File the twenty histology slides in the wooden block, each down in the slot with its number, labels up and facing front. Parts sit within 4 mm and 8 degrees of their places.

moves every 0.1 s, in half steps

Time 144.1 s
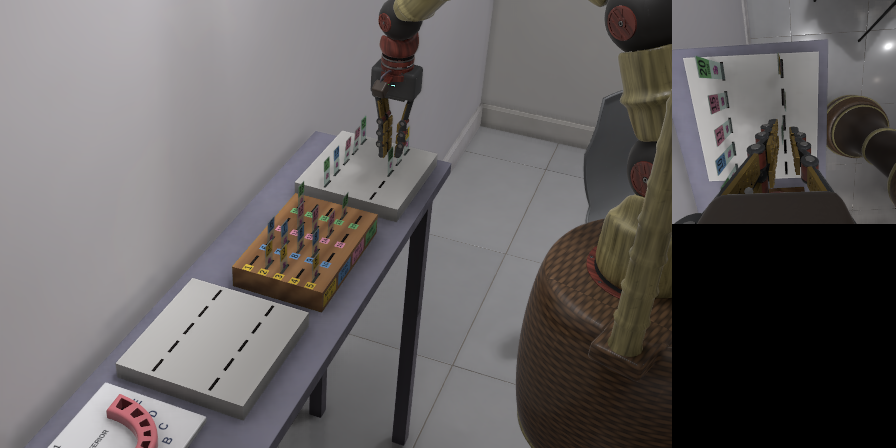C534 R538745675500600500591500459016e586607611

hold
hold
hold
hold
hold
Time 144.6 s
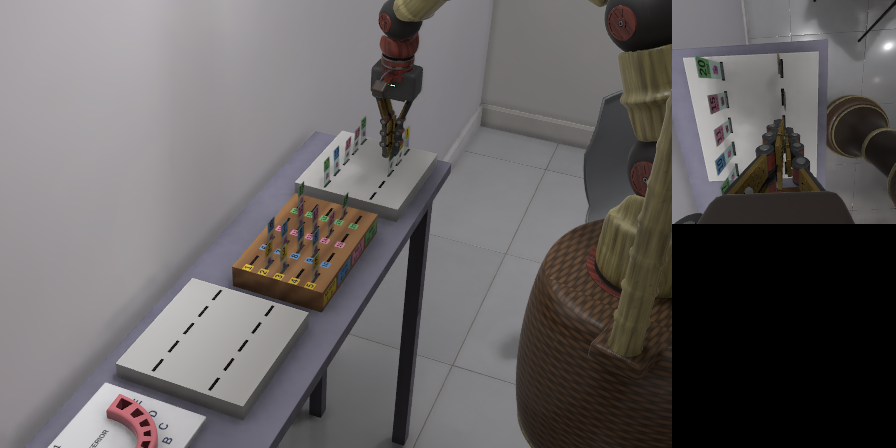C534 R538745675500600500591500459001e586607611

hold
hold
hold
hold
hold
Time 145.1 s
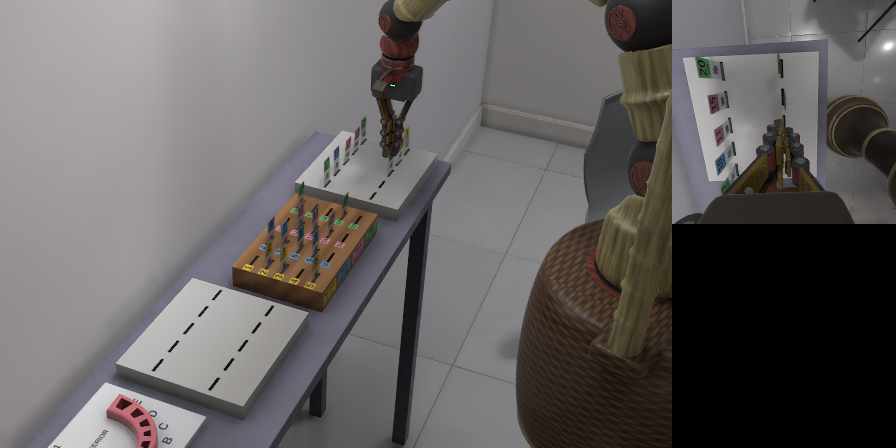C534 R538745675500600500591500459000e586607611

R502494500
R502486500
R502474498
R502450498
R500426498
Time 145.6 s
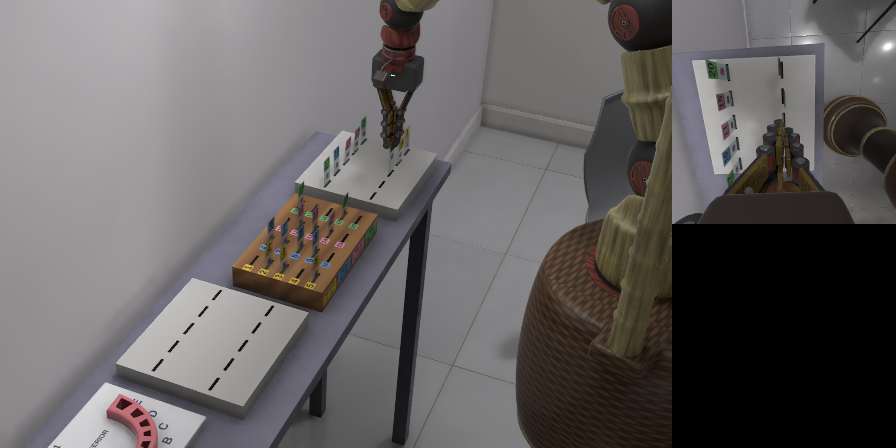C534 R538737675500600501591500459000e587604609

R500410498
R499410494
R486426480498500498500
R470446461
R453472434
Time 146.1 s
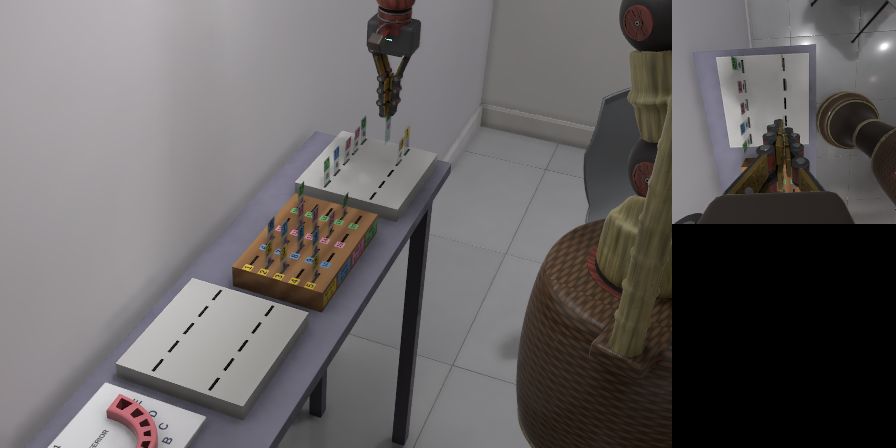C534 R535719671500600500591500459000e590595601

R438488410
R430496397
R427496396500498502500
R430496397
R433500405
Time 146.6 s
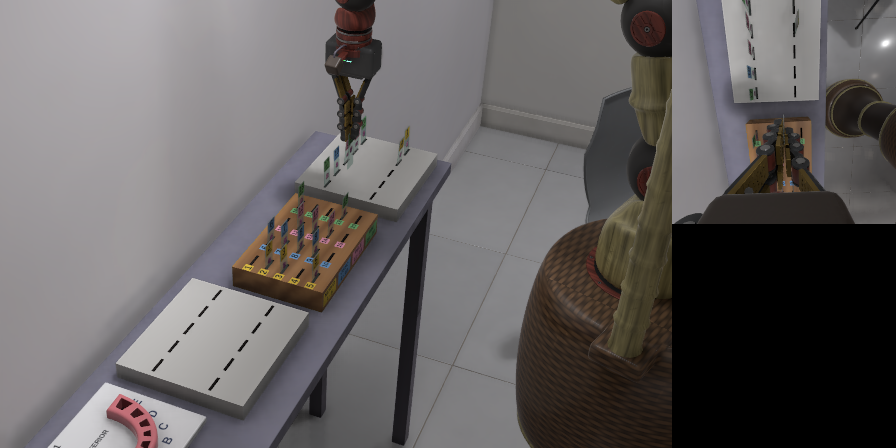C534 R514718642501600501592500460000e584592588

R447510426
R464524448
R483540473
R496554491
R504556499
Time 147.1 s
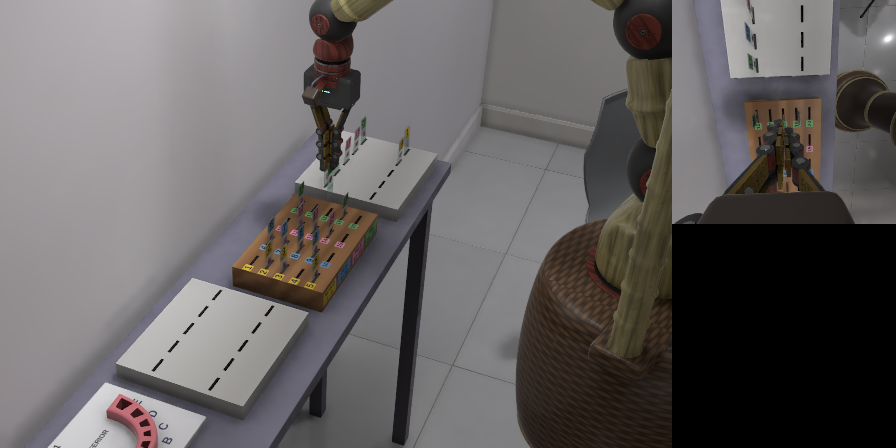C534 R507727632501600500592499460000e577596585

R504546501
R504528499
R504514497500498500500
hold
hold
R502496502
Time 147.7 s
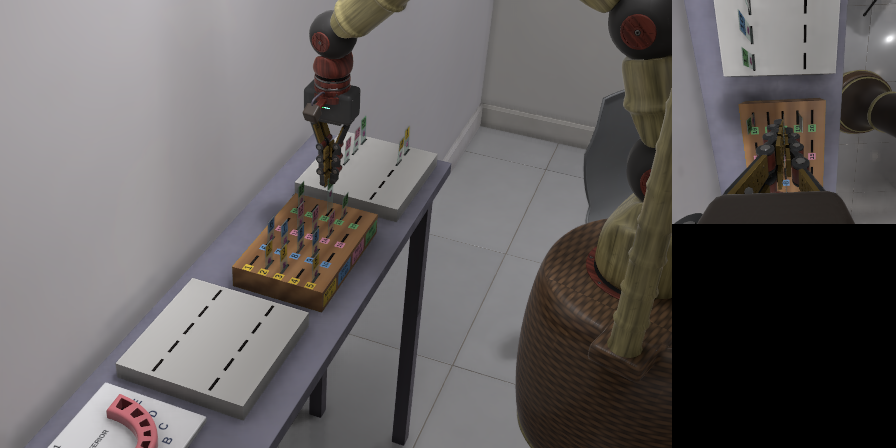C534 R507735632500600500592499461000e574599587

hold
hold
hold
R504496501
R507496503
hold
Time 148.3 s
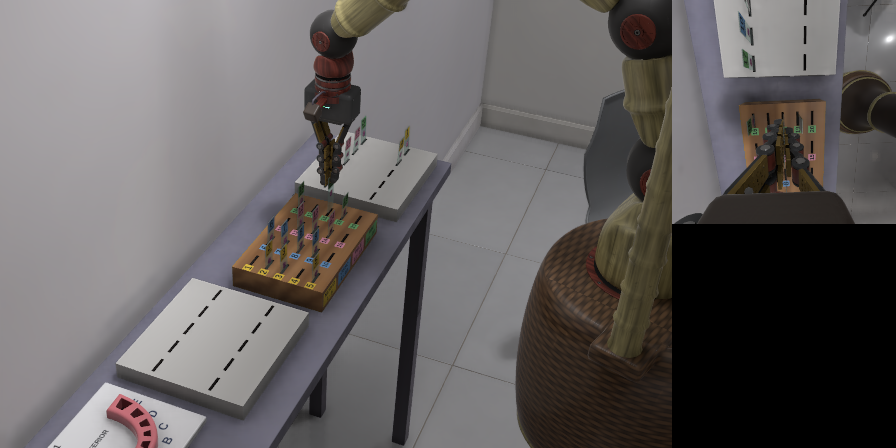C534 R507735632500600500592499461000e574599587

hold
hold
R502498500
R500502500
R500504500
R500506500
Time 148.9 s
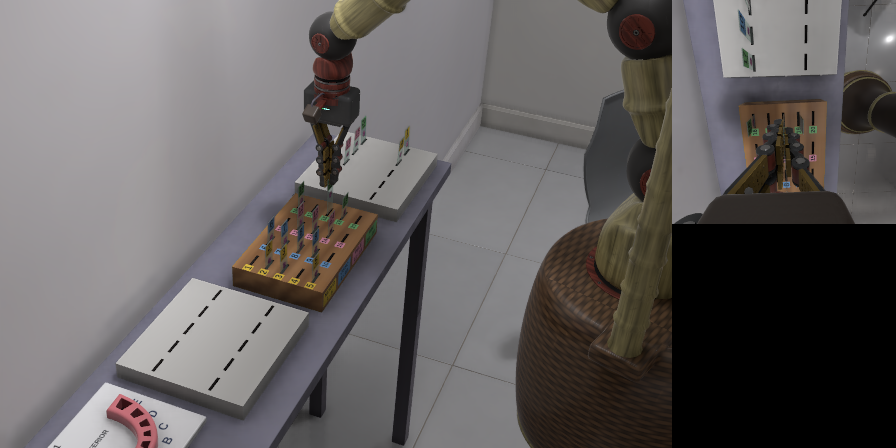C534 R507736632501600500592499461000e574600587

R502508500
R504508499
R504508499
R504508499
R502508500
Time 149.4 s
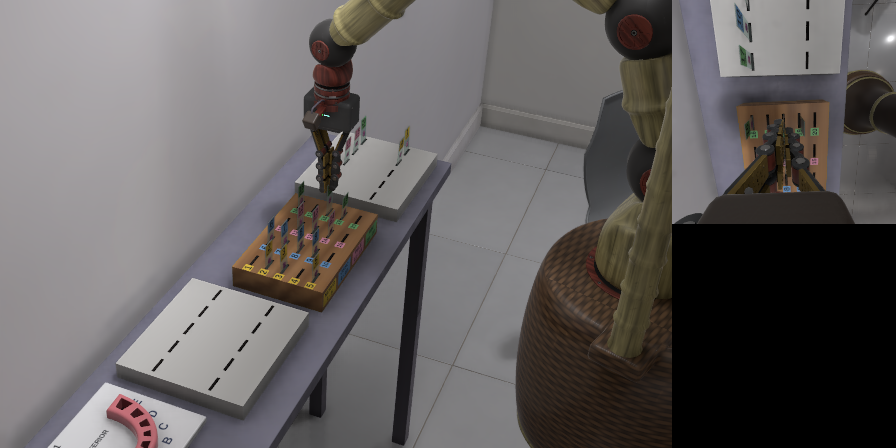C534 R507739632500600500592500461000e573601588

R502506502
R502506502
R504508499
R504508499
R504508499500500502500
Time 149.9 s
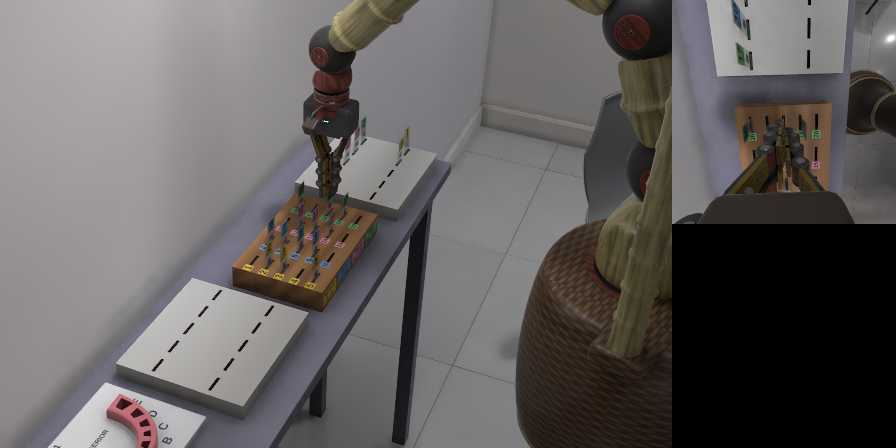C534 R507742632500600500592500461000e572603589

R504506499
R504504499
R502502500
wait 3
R504498499500500500510
hold
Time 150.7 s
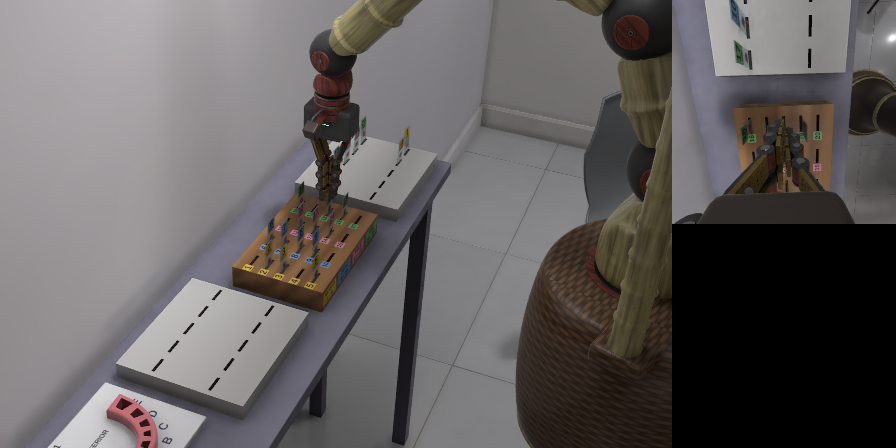C534 R507744632500600500592500460000e571604589

hold
hold
hold
R502496502
hold
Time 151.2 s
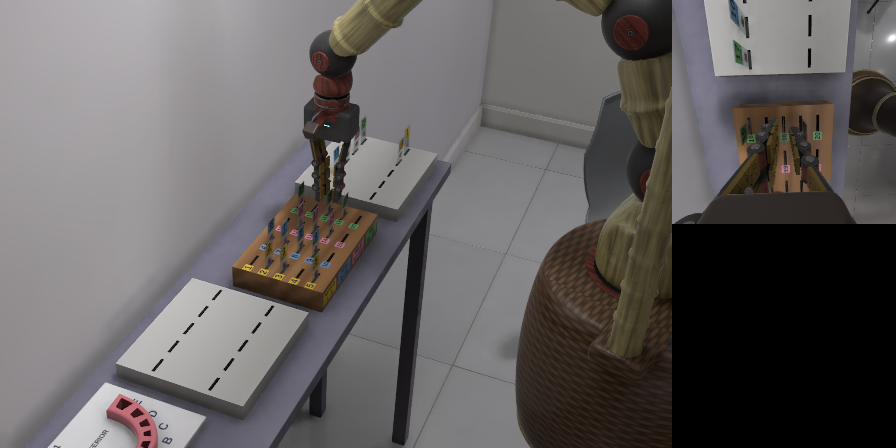C534 R507744632500600500592500460016e571604589

hold
R504490499
R502482500
R502466502
R505450505
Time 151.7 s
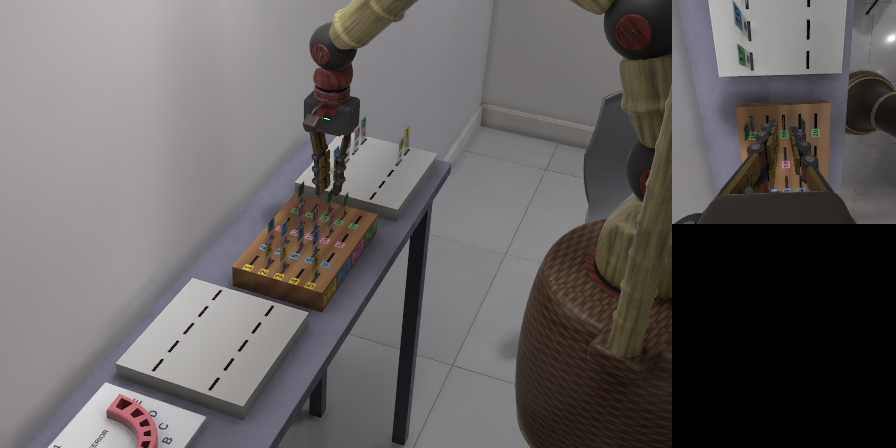C534 R507741632500600500592500461016e572602588

R516448521
R532466543
R550484570
R565494594500502500500
R573498606
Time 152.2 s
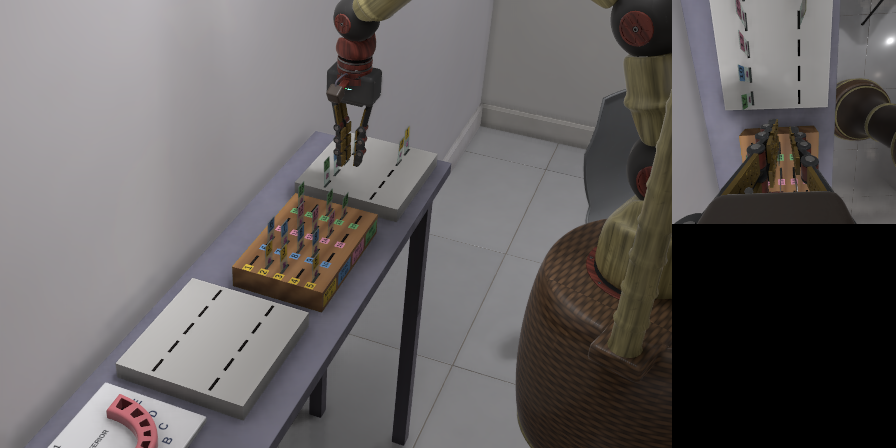C534 R518734650500600500592500460016e580599594

R577498608500502500500
R577498608
R575500608
R572506602
R564514590502502498500
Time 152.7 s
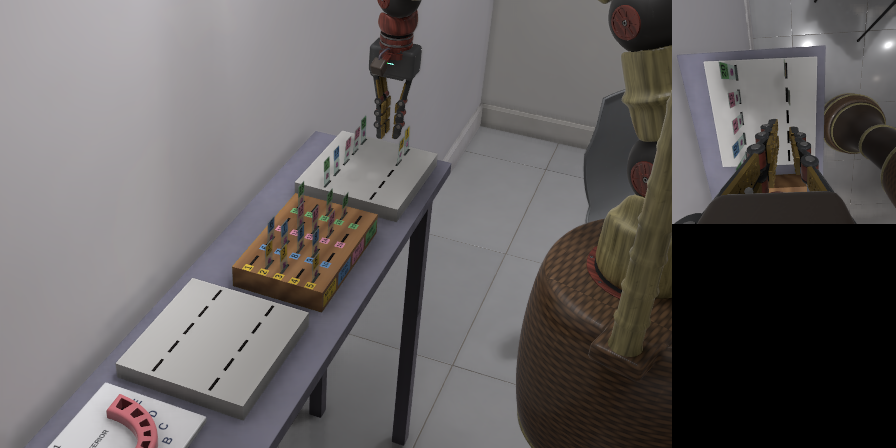C534 R538735679499600499591500459016e588603608

R547516566
R527510538
R513502514
hold
hold
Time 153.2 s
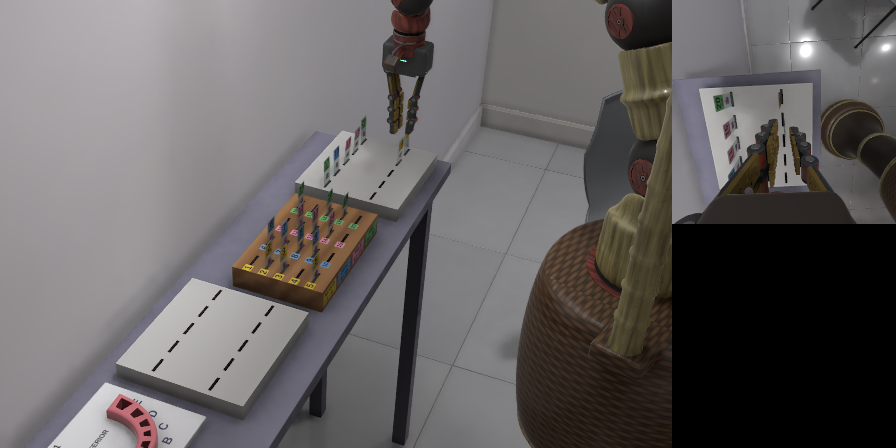C534 R544737687500600500591500459016e590607615

hold
R500498498
hold
hold
R499496496
hold
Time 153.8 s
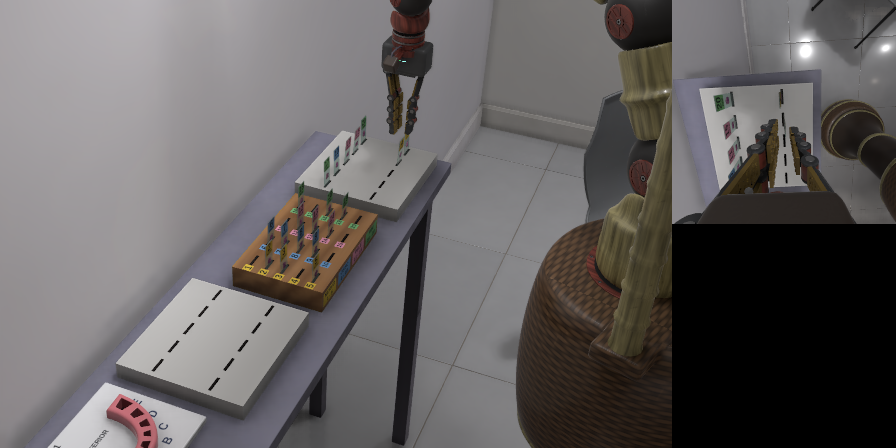C534 R543737686500600500591500459016e590607614

R499498496
hold
hold
R500504498
R500514498
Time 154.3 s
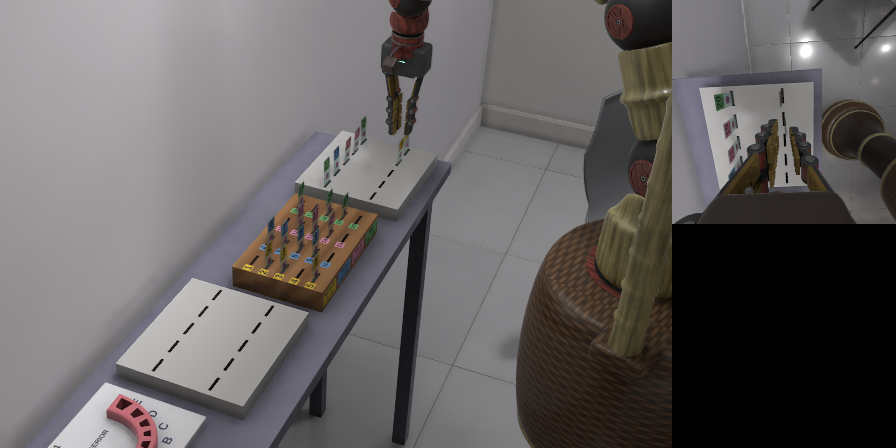C534 R543738686500600500591500459016e589607615

R500522498
R500524498
R500520498
R502512498
R502504498
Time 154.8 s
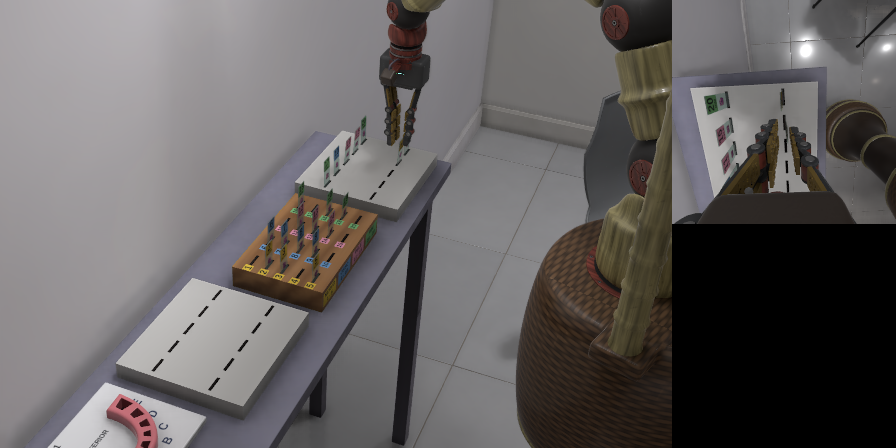C534 R543744686500600500591500459016e588610617

hold
hold
hold
R502498498500500500484
hold
R502496498
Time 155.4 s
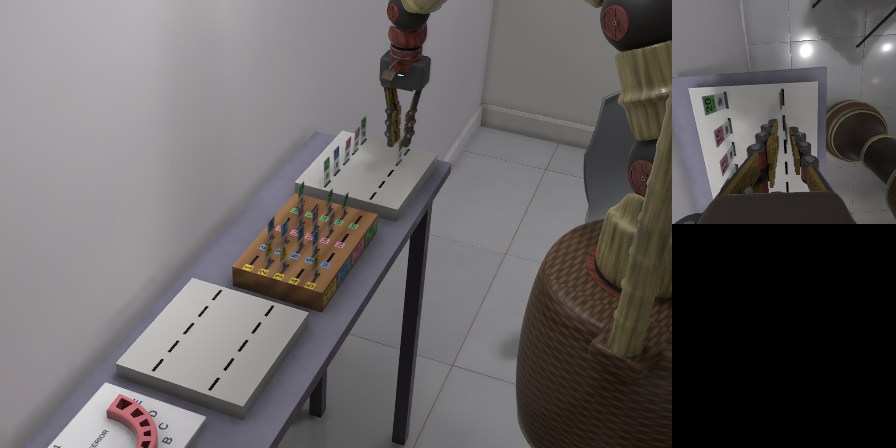C534 R543745686500600500591500459016e588611617

hold
hold
hold
hold
hold
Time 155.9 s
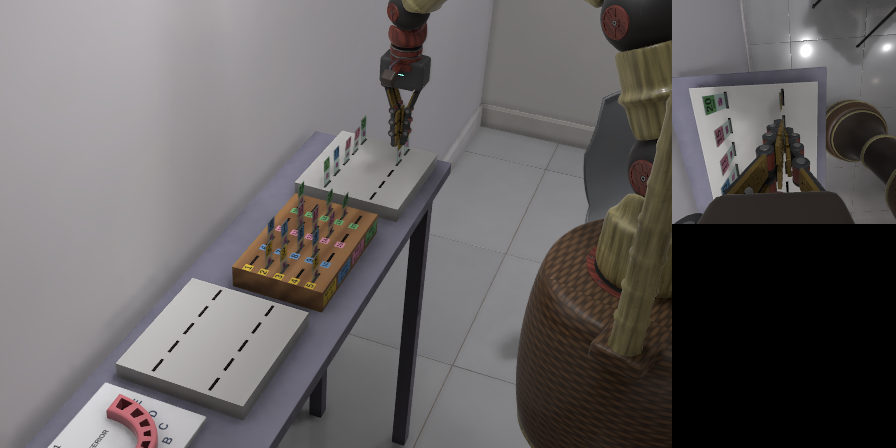C534 R543745686500600500591500458000e588610617

hold
hold
hold
hold
R502492498
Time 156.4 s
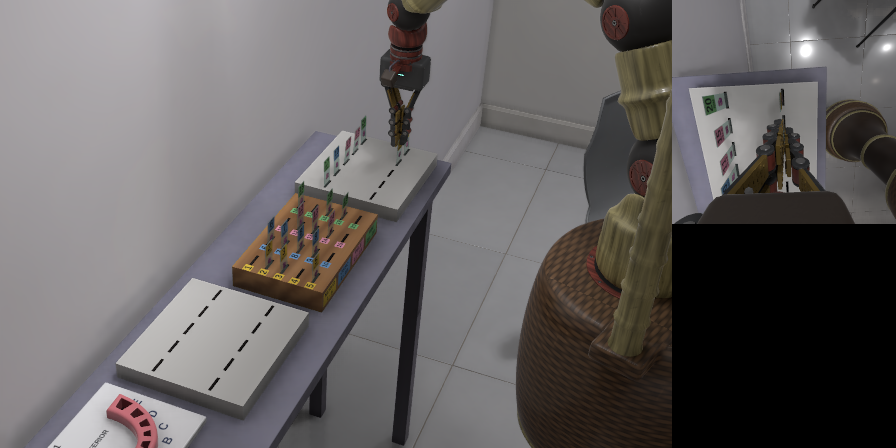C534 R543745686500600500591500458000e588610617

R500484498
R500462498
R502436498
R502416498
R501408496
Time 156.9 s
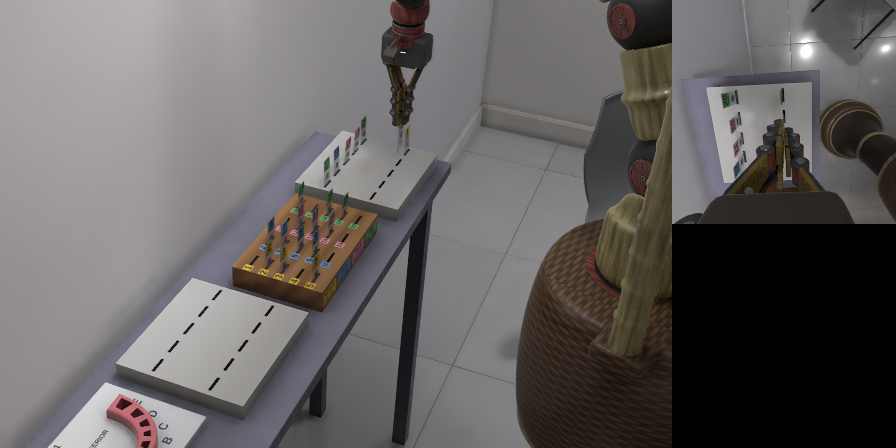C534 R543730686500600500591500459000e590604613

R495412485
R485426466
R470448440
R459472412500498500500
R451490391
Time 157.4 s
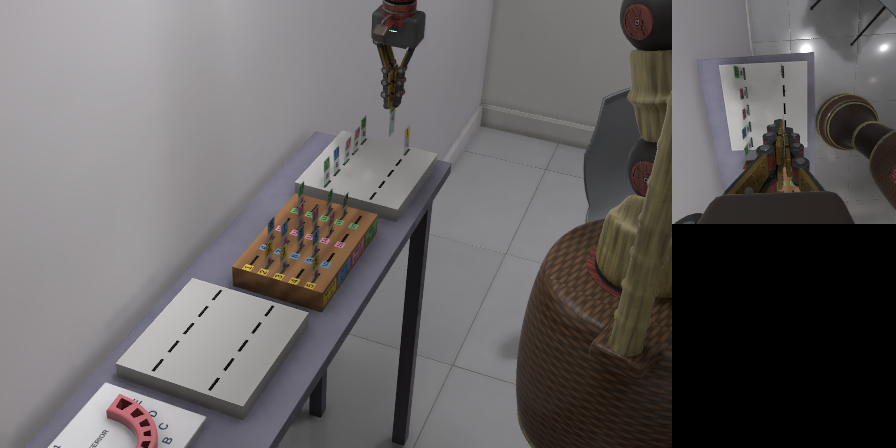C534 R537717674500600500591500459000e592594601

R448494384
R445496382
R448498384
R448498384
R448496386
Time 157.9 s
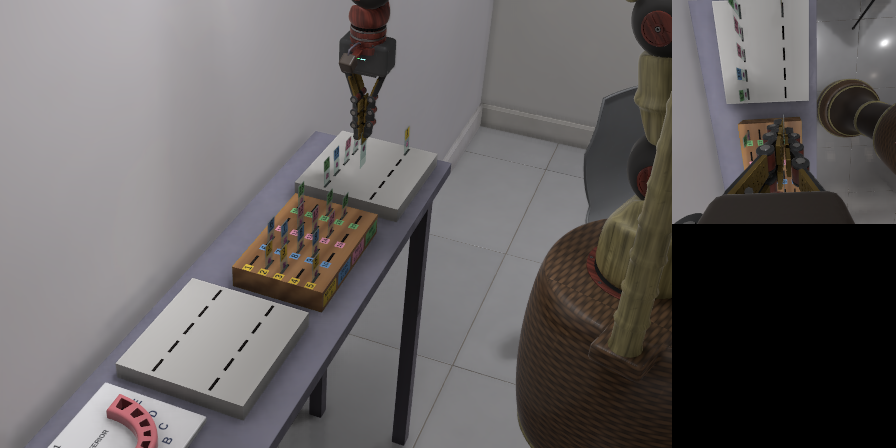C534 R520716639501600501591500459000e589589585

R448496386
R448498384
R446498384498498502500
R448496386
R448498386
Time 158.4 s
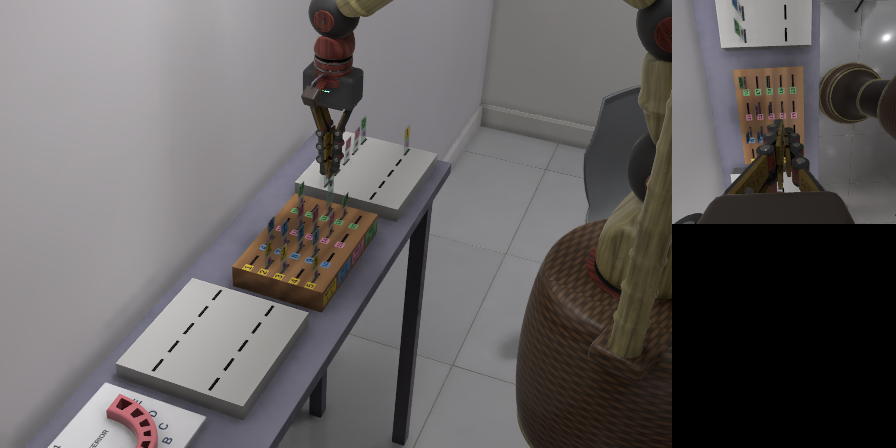C534 R505716608500600501592500460000e584587572

R448498388
R452506397
R459518412
R472536438
R486554468
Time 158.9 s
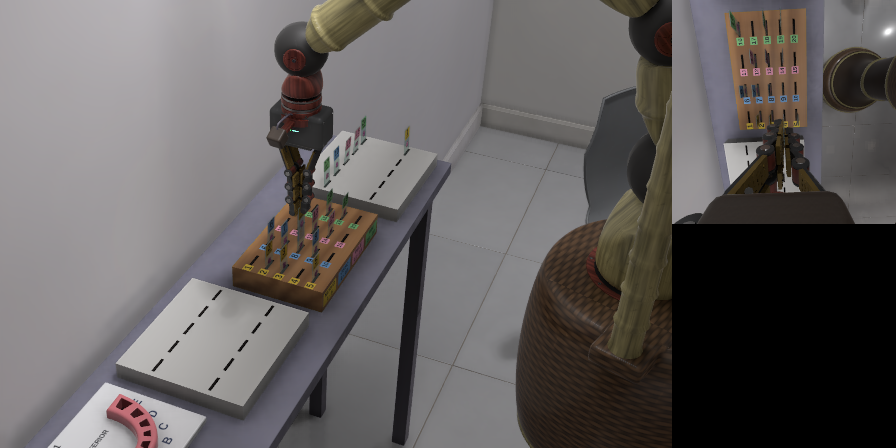C534 R494722584501600501592500460000e577590563

R496564489
R500560500
R502544502
R504524499
R506508499
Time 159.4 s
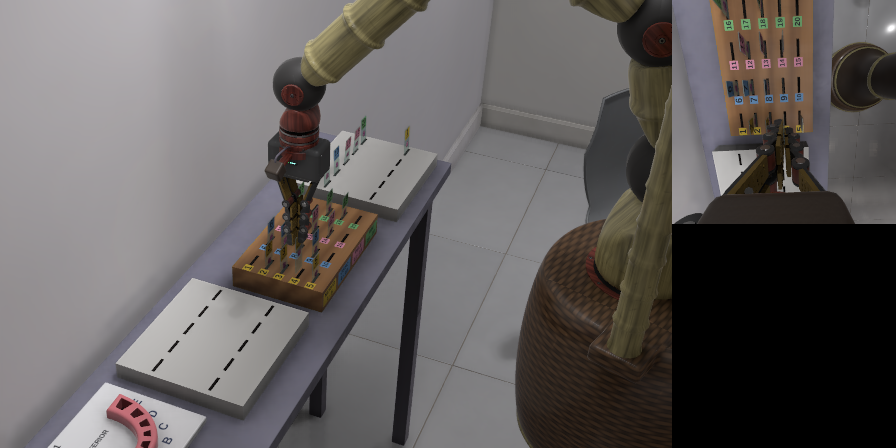C534 R494735584500600500592500460000e570596564

hold
hold
hold
hold
hold
hold
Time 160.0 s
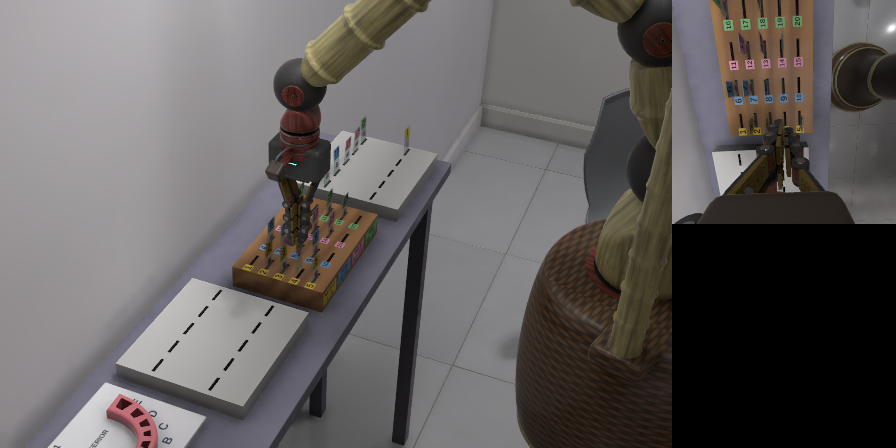C534 R494735584500600500592500460000e570596564

R504496501
hold
R504496501
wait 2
R504498499
R504502499
R506506499
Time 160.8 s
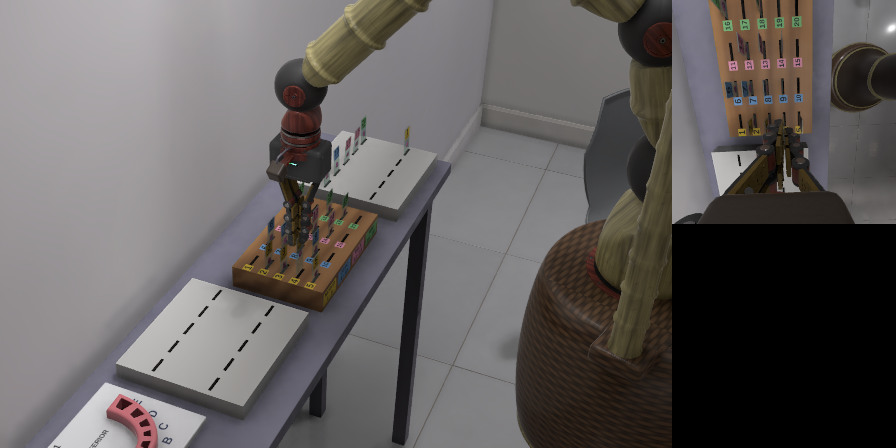C534 R494736584500600500592500460000e570596564

R504508501
R504506501
R502506500
R502506500
R504508499
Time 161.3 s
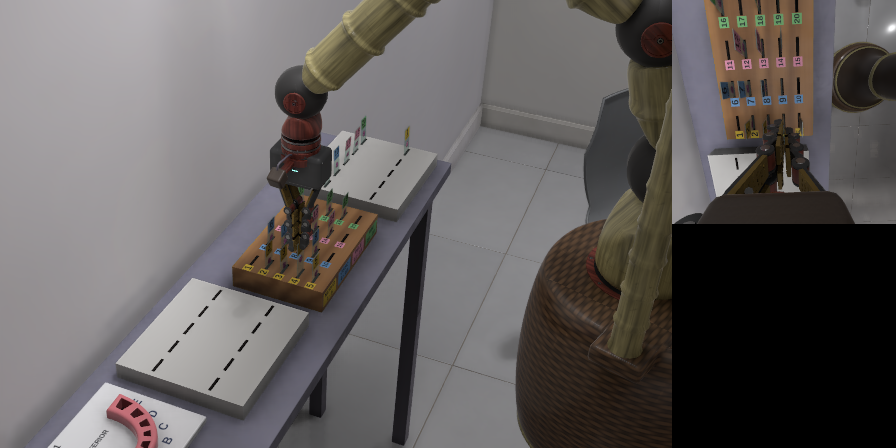C534 R494739584500600500592500460000e569597565

R504508501
R504508501
R502506500
R502508500
R504508499
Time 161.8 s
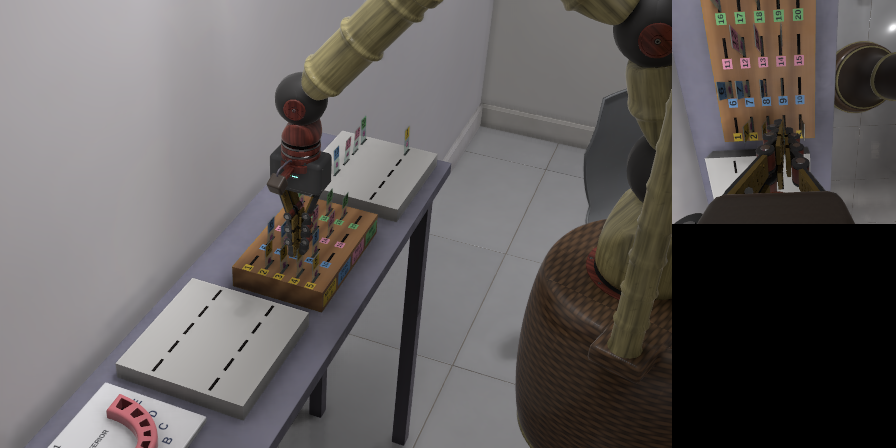C534 R494742584500600500592500460000e567599565

R504508499
R504506499
R504504501
R502502502
hold
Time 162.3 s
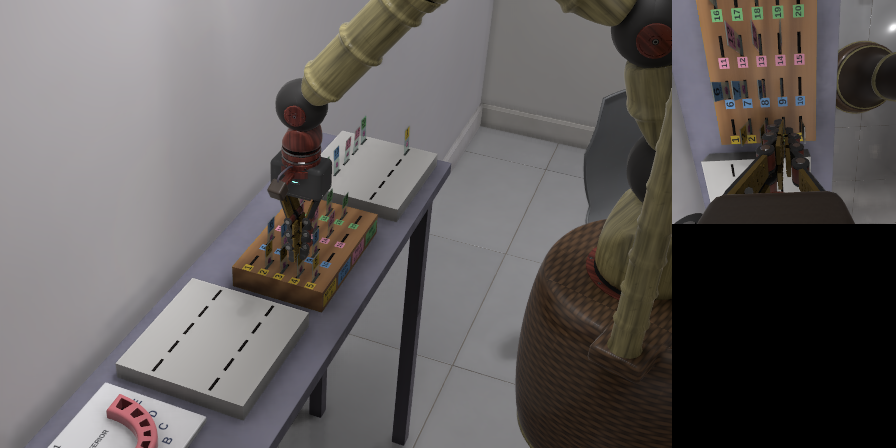C534 R494744584500600500592500460000e566600565

hold
R504498499500500500510
hold
hold
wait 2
R502498500
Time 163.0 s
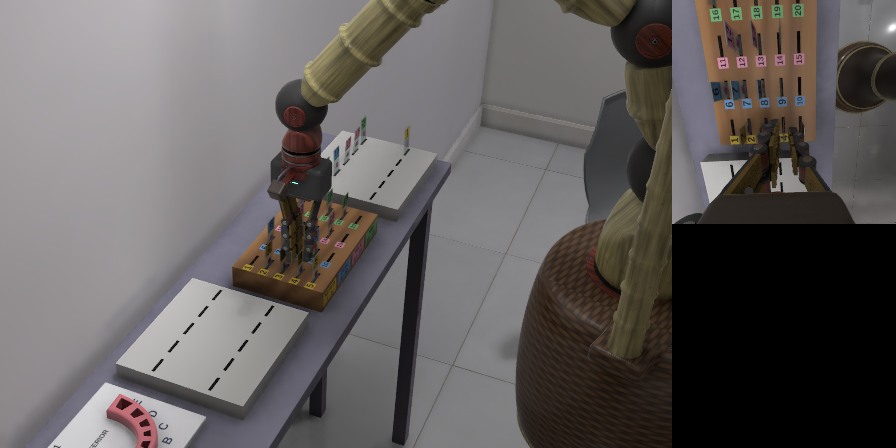C534 R495744584500600500592500460016e566600565

hold
hold
hold
R502486502
R502474502
R505452503
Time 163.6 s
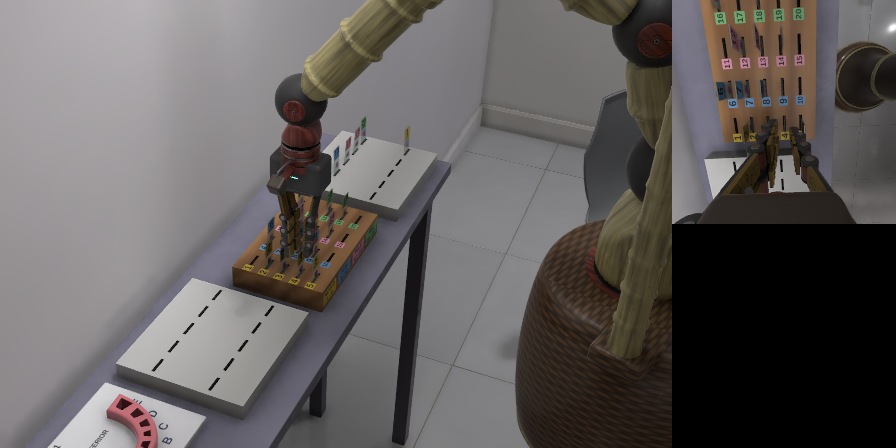C534 R494742584500600500592500460016e567599565

R510440508
R518446531
R529464558
R540484584
R548494601
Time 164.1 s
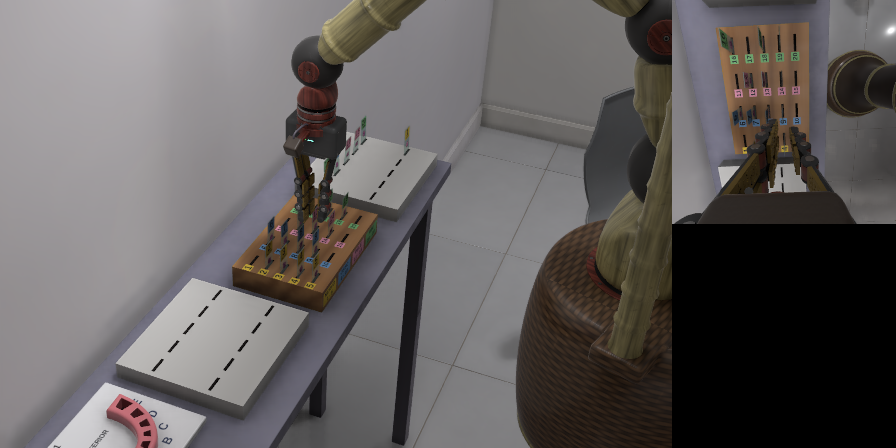C534 R501731598500600500592500460016e575593569

R553498606
R555496608
R555498608
R553498610
R553498610
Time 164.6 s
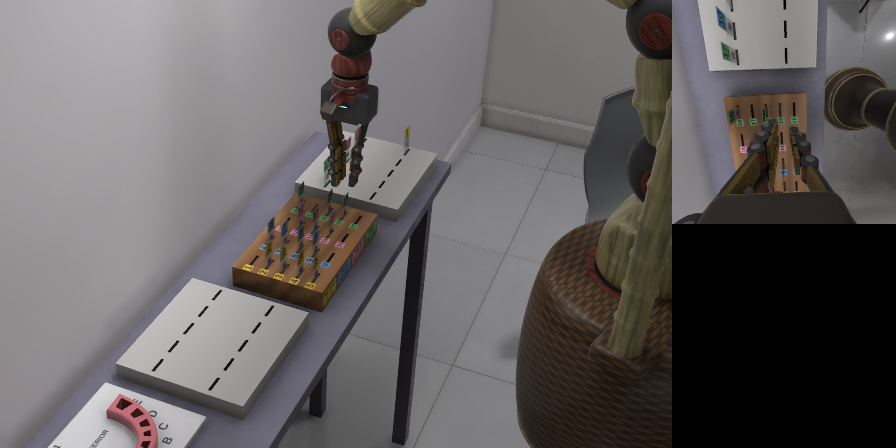C534 R515731628499600499592500460016e581594582

R555498610
R555496610
R553496610
R553498610502502500500
R553498610
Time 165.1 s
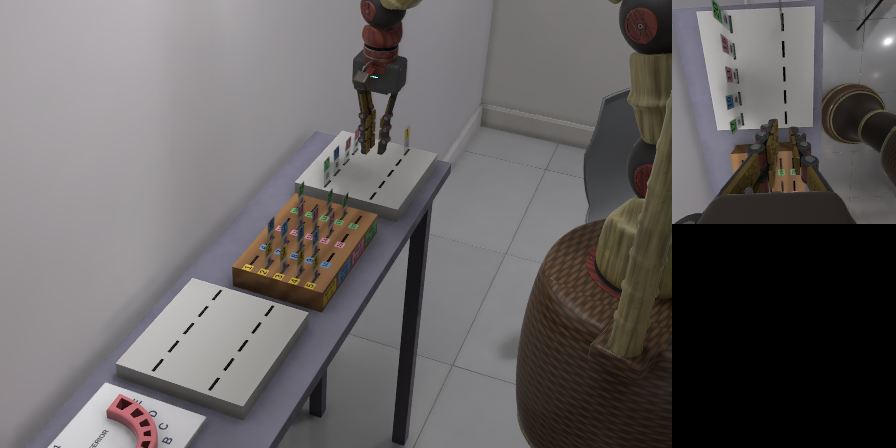C534 R530731658499600499591500459016e586597596

R553498610
R553498610
R553502610
R551508606
R546518595
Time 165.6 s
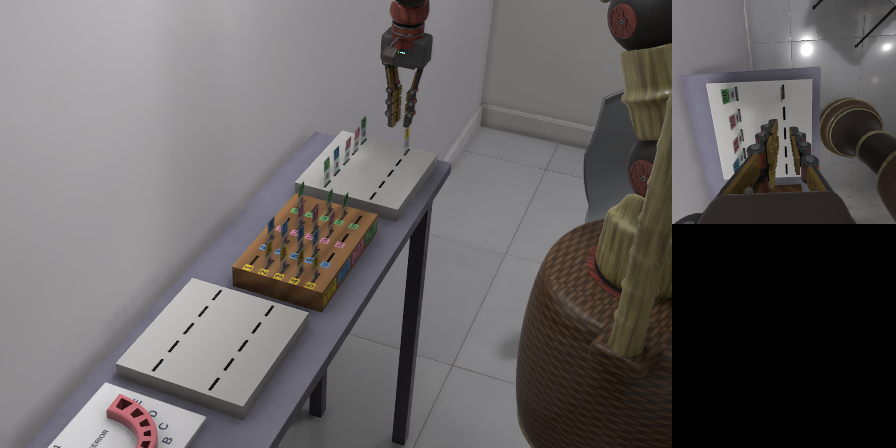C534 R544733688499600499591500459016e590604613

R537524578
R525520548
R512510522
R503500504
R499498496
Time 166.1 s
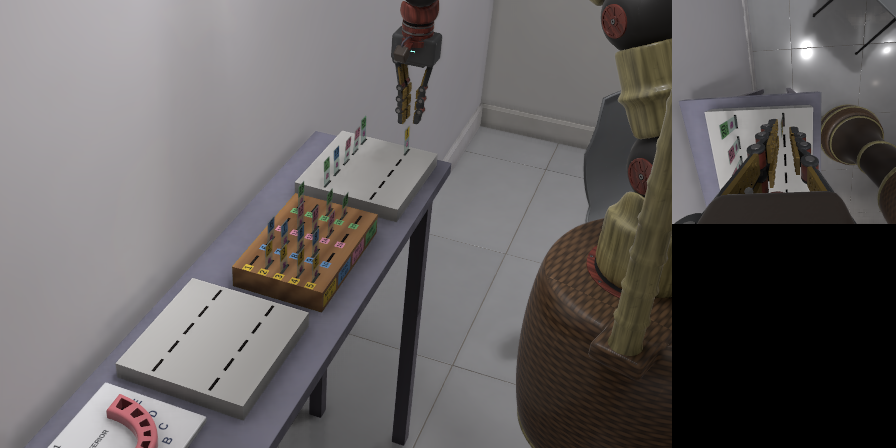C534 R548737698499600500591500459016e592610621

hold
hold
hold
hold
R499496494
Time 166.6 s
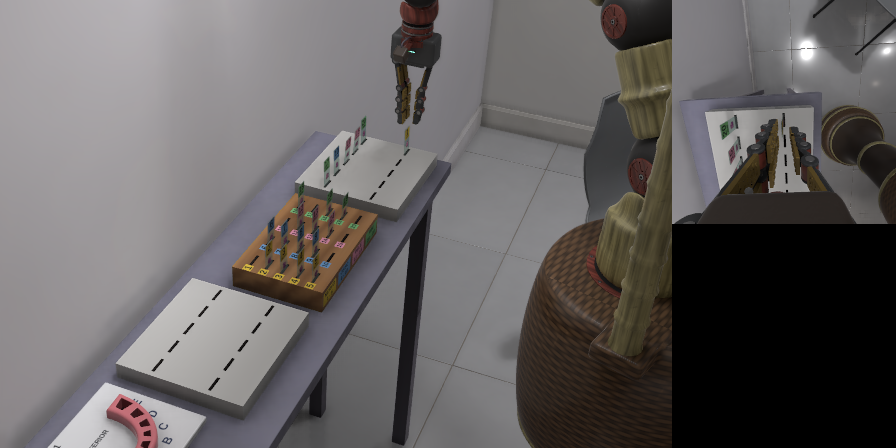C534 R548737698500600500591500459016e592611621

R497496493
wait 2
R502496498
hold
R502500498
R499508496
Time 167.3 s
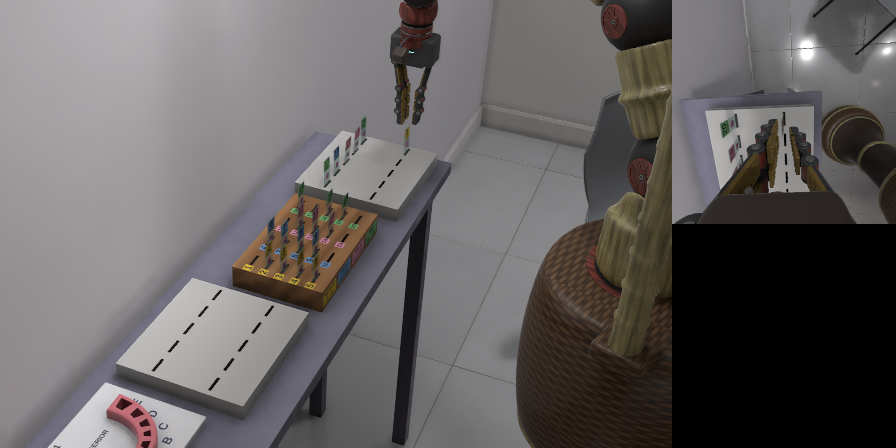C534 R548738697500600500591500459016e591611620

R499516496
R500524498
R502524498
R502518498
R501508496
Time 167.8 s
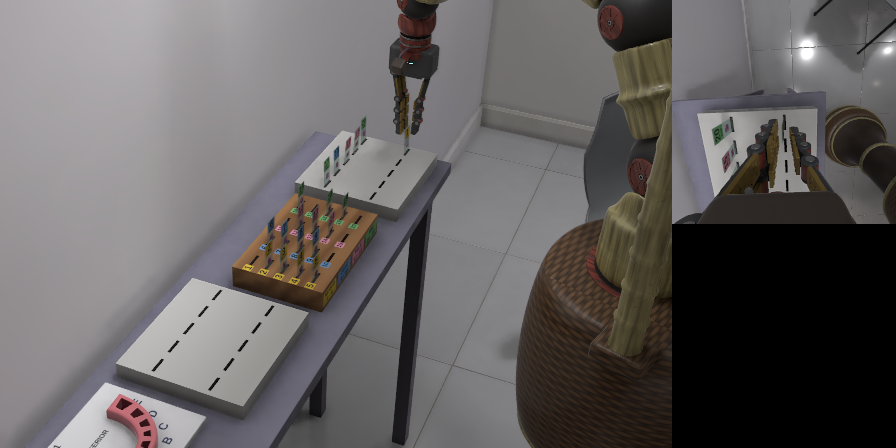C534 R548744697500600500591500459016e590614622

hold
hold
hold
hold
R500498498500502500484
hold
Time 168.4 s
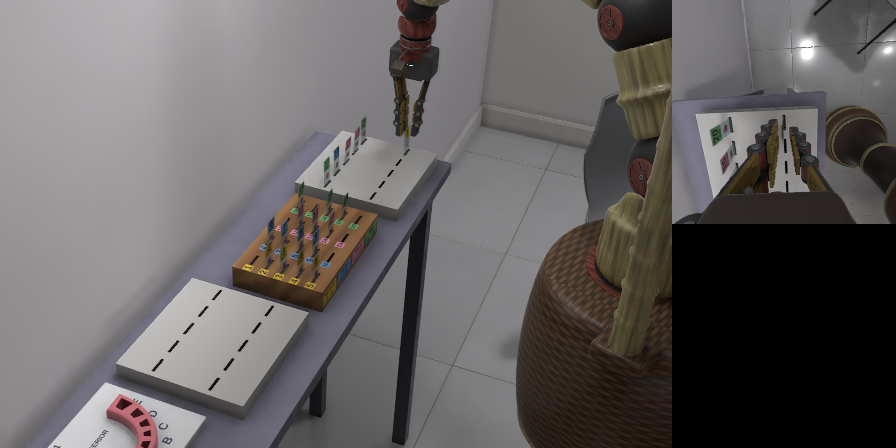C534 R548745697500600500591500459016e590614622

hold
hold
hold
hold
hold
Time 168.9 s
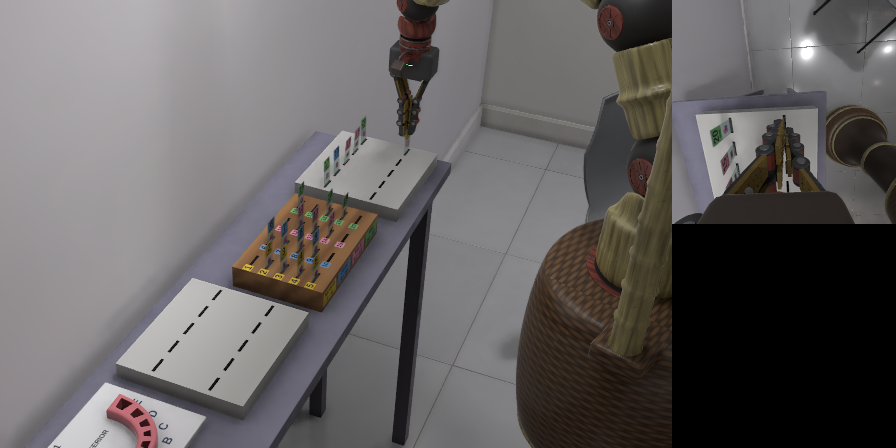C534 R548745697500600500591500458001e590614622

hold
hold
hold
hold
hold
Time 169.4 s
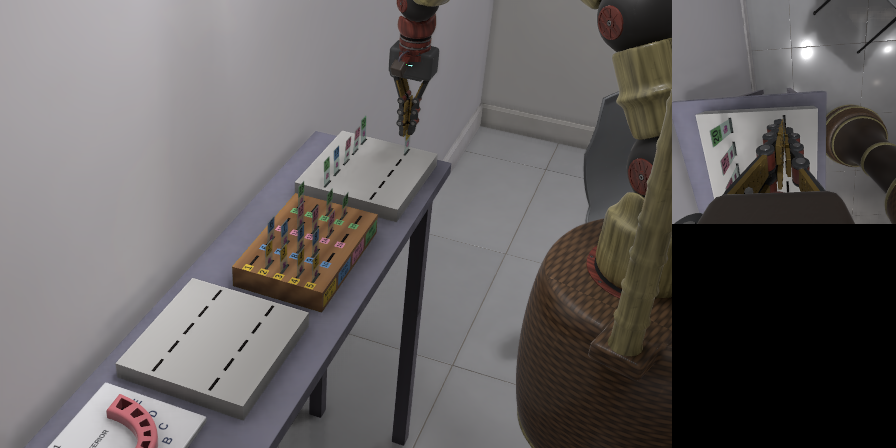C534 R548745697500600500591500458000e590614623

R502492498
R502484498
R501464496
R499438496
R500416498
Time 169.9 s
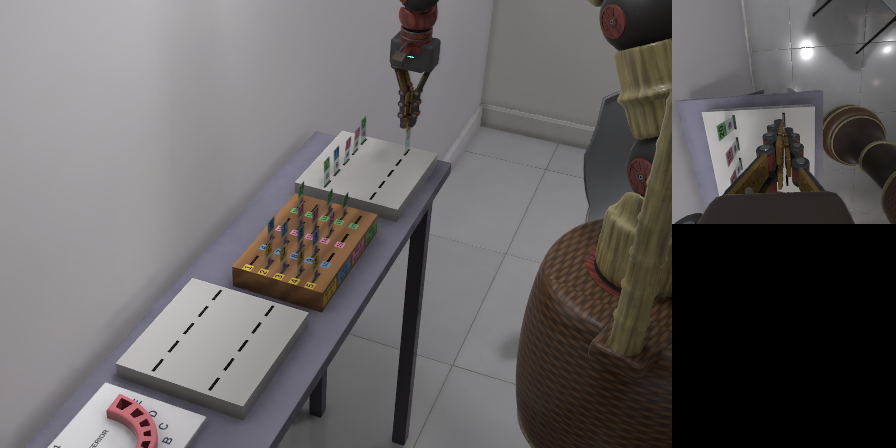C534 R548738697499600500591501458000e592610620

R499408496500500498500
R494412489
R480424471
R462444448
R444468419
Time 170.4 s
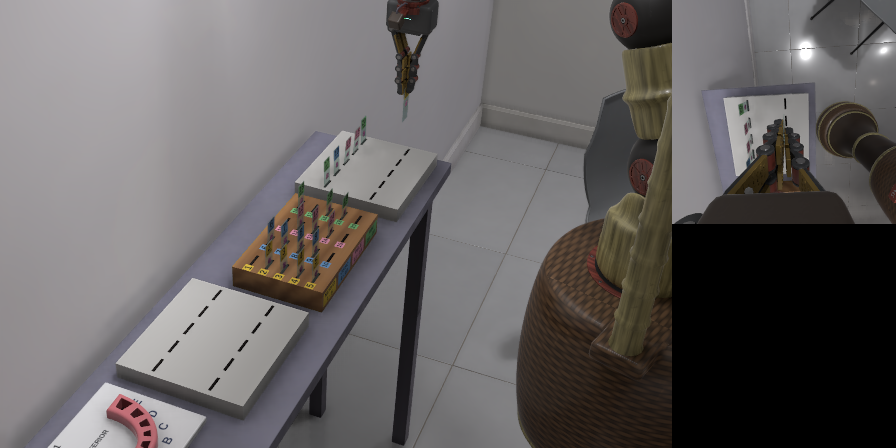C534 R543717691500600500591500458000e593600611

R432488399500498500500
R427494392
R426496390
R427498392
R427498392
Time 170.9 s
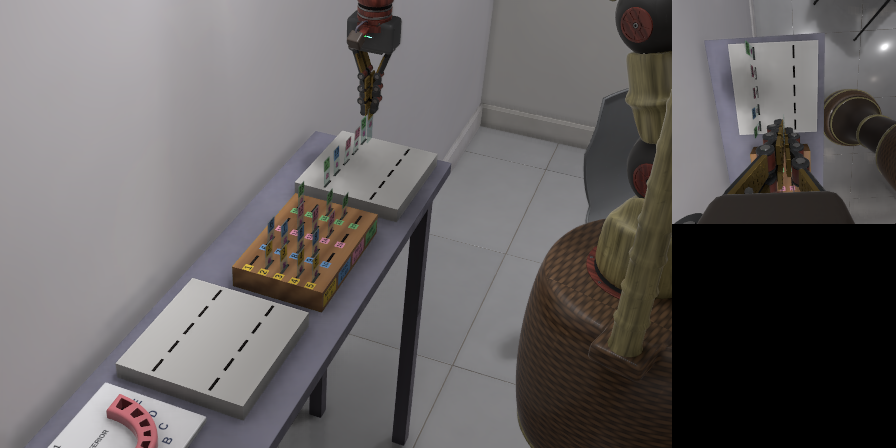C534 R523716663501600501591500459000e586595596

R427496392
R427496392
R427498394
R427498394
R427498394498498502500
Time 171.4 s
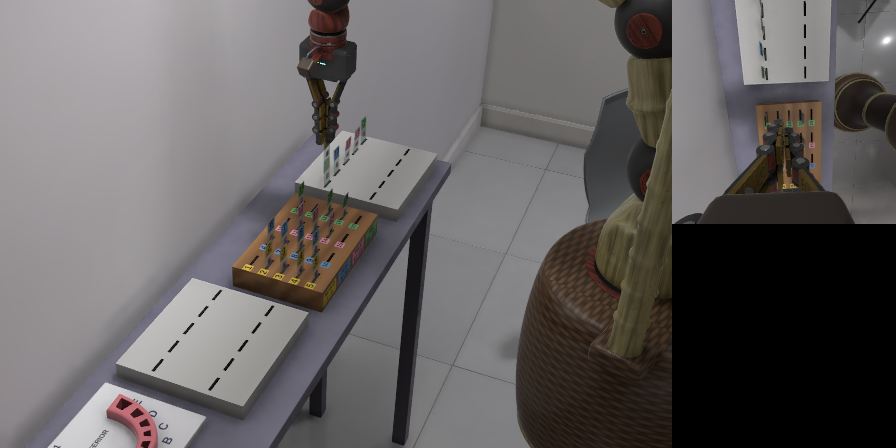C534 R503716633501600501591500459000e578593583

R427496394
R427496394
R427496394
R427498396
R435504406
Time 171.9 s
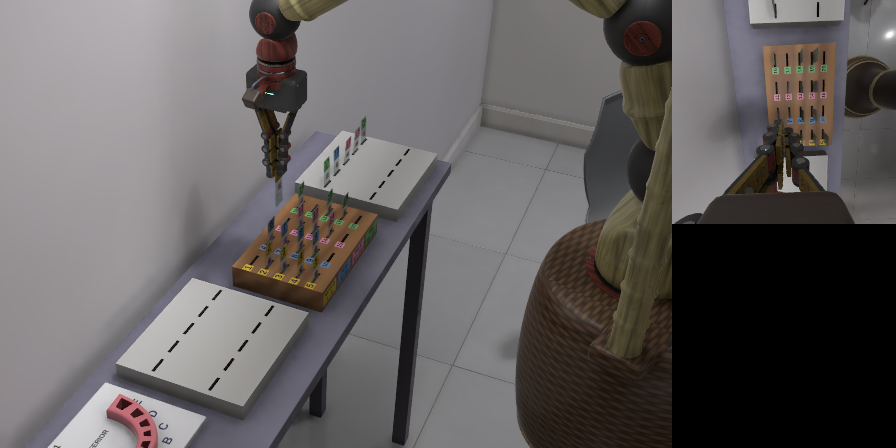C534 R482716604501600501592500460000e568596572

R449516426
R468534451
R488554478
R499562494
R502560502
